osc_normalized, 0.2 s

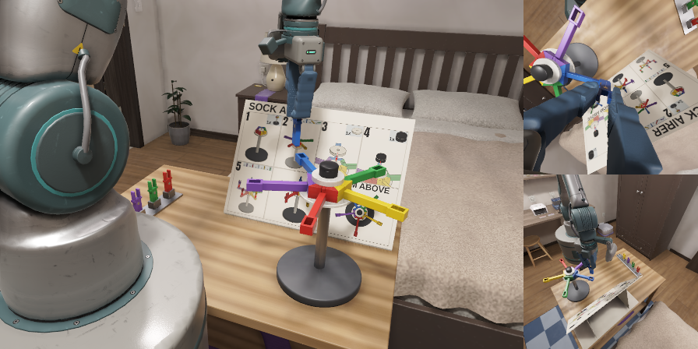R 507 31 308, -1 0 -100, 57 82 -1, 21. Camera -121 -410 543, 69 58 -44, 65 -76 1

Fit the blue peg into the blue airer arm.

[0.036, -0.038, -0.037, 0.000, 0.000, 0.000, 0.80]
